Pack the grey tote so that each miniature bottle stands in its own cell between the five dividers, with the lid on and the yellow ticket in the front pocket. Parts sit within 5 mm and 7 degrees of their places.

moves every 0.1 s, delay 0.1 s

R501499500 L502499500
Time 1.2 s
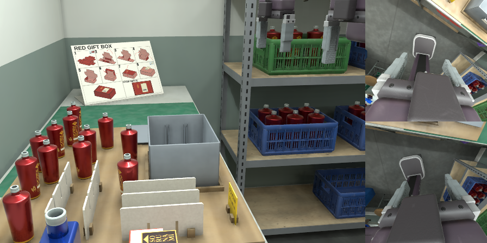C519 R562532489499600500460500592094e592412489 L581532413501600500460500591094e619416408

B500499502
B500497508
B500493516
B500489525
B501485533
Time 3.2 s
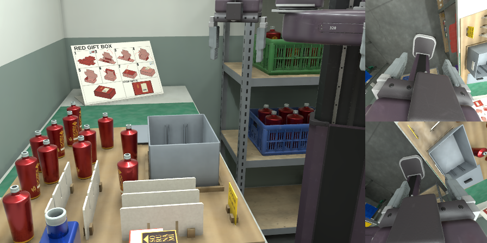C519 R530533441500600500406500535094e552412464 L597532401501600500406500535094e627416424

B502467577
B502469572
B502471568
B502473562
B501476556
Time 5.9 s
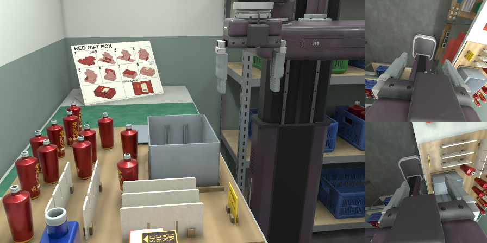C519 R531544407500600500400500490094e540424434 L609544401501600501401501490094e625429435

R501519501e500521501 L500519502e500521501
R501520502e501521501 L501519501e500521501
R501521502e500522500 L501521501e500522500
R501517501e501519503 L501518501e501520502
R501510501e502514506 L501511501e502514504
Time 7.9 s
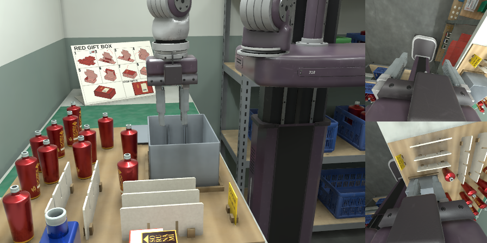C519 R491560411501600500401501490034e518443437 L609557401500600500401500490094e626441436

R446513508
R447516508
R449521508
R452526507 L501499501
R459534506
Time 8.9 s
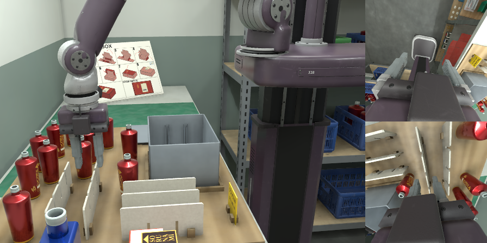C519 R448588416501600501401501490034e486476436 L609557401500600501401501490094e626441436

hold
hold
hold
hold
hold
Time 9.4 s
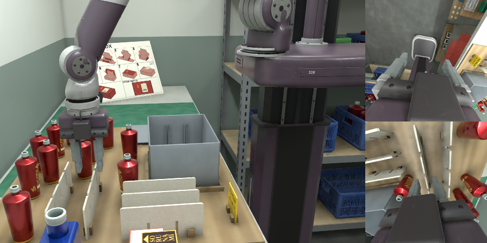C519 R448588417500600500401500490034e486476436 L609557401500600501401501490094e626441436

R502499501
R502498501
hold
hold
hold
R502508498499500500500
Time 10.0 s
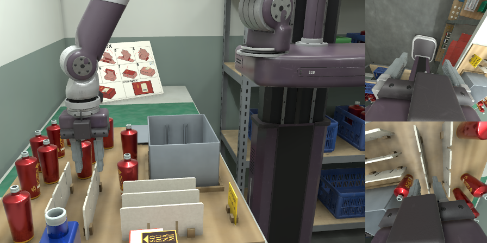C519 R448588417500600500401500490034e487476436 L609557401500600501401501490094e626441436

R503517495
R503522496
R502520498
R502515500
R501509501
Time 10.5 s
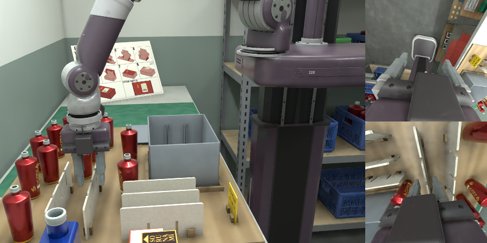C519 R449598415500600500401500490034e485484434 L609557401500600501401501490094e626441436

R501504501
hold
hold
R501499501499500500466
hold
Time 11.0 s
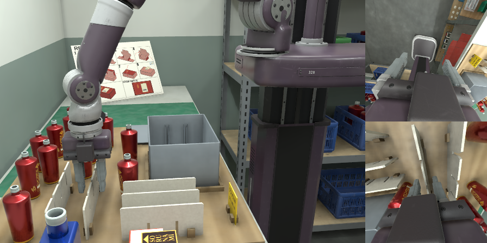C519 R449600415500600499401500490030e484485434 L609557401500600501401501490094e626441436

R500498501500500500500
R501498501
hold
hold
R501496501
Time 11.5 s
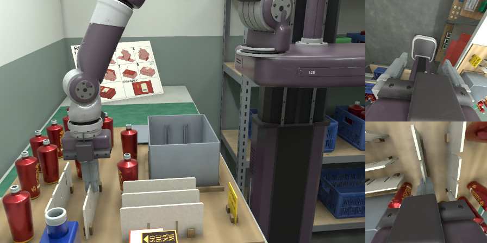C519 R449600415500600499400500490003e484485434 L609557401500600501401501490094e626441436

R501485501
R501471502
R503457503
R505448506
R513449515
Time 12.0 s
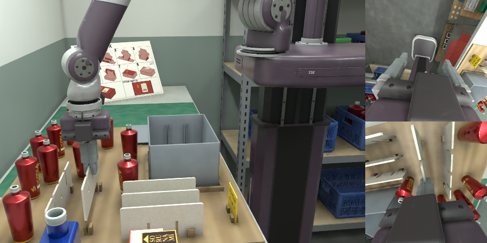C519 R449586415499600499400499490003e487476435 L609557401501600501401501490094e626441436

R522456525
R530467534
R536476539
R538483542
R539487543
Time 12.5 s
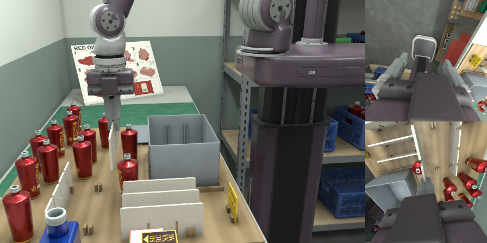C519 R462568430499600498401499490003e498454445 L609557401501600501401501490094e626441436

R540491543
R540493544
R540495544
R539497542
R533498535
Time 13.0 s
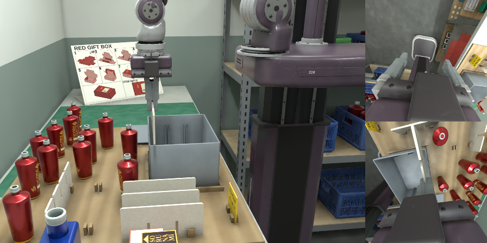C519 R482564453499600499400499490003e509443458 L609557401501600501401501490094e626441436

R526499527
R515500516
R506500506
hold
hold
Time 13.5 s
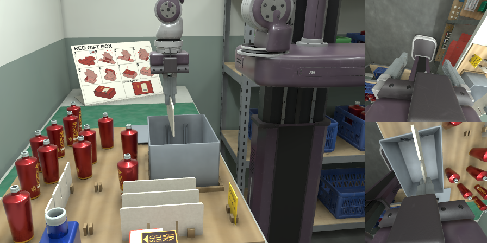C519 R491564462500600499400500490003e514441465 L609557401501600500401501490094e625441436

hold
hold
R501503501
R500507501
R499511500
R500514500
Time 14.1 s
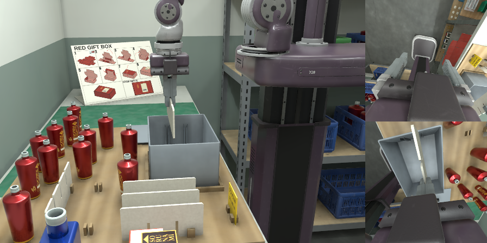C519 R491566462500600500400500490003e511443464 L609557401500600500401501490094e626441436

R502519500
R502524500
R501528500
R500529500e486527500 Le500500499
R501529501e495529500 Le500500498
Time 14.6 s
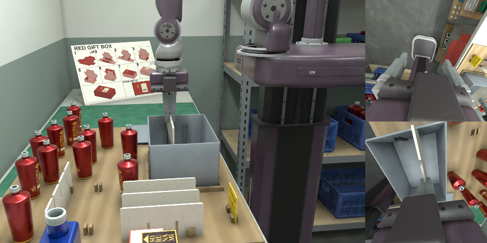C519 R490579462500600500400500490003e501454463 L609557401500600500401500490094e626441436

R502529501e500530501 Le499500498
R502527500e501529501 Le499500498
R502526500e500527500 Le499500498
R501522500e500523500 Le499500498
R501517500
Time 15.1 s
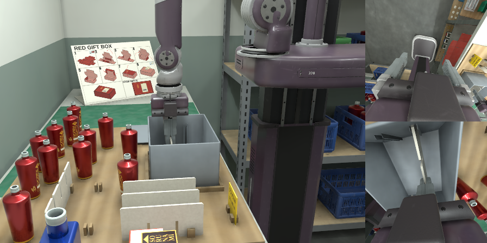C519 R491593462500600500400500490003e501467464 L609557401500600500401500490094e625441435

R501511501
R501506501
hold
R501500500
R501500500500499500500
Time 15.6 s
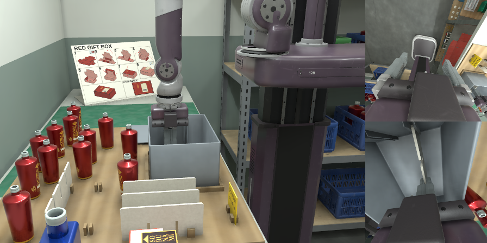C519 R491599462500600500400500490003e501473464 L609557401500600500401501490094e625440435

hold
hold
R501500500500500500515
hold
hold
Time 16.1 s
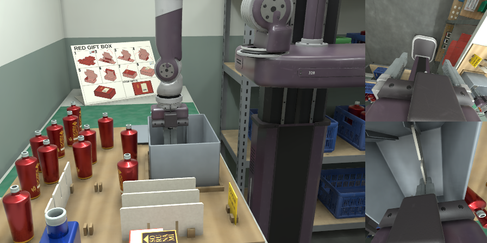C519 R491599462500600500401500490018e501473463 L609557401501600500401501490094e625441435

hold
R501493501
R501483501
R501469501
R501457501
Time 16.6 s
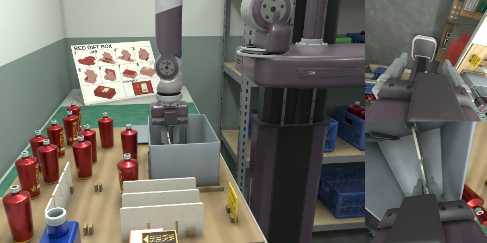C519 R490594462500600500401500490018e503466464 L609557401501600500401501490094e625440435

R495457496500500500516
R484465487
R473478477
R464490470
R460498467
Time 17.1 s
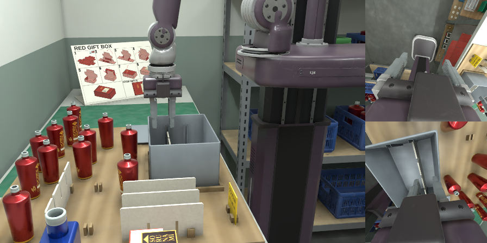C519 R482577455500600500401500490034e506455459 L609557401500600500401500490094e625440435

R460500467
R461500467
R461500467
R461501467
R461502467
